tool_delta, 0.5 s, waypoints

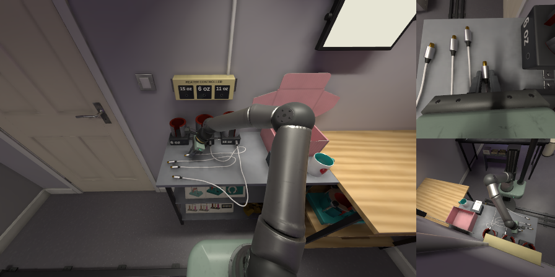R -100 603 517, -50 86 -6, -11 0 99, 16. Base. Head -1 43. Camera 1471, 0 68 73, 100 0 0

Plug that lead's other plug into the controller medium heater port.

R563510351469500552484 E499500
